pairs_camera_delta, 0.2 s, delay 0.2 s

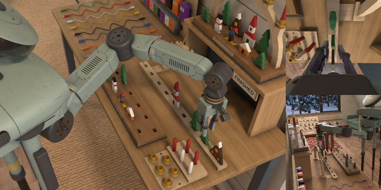R 234 119 1187, -1 72 69, 90 -29 31, 28. Base. Camera 1004, 1 -72 -69

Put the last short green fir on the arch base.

position x=-1 y=+31 z=+30 rotation rx=+0.0 ry=+0.0 rz=+0.0 grip=-9 | base forward=+0 left=+0 turn_left=+0.0
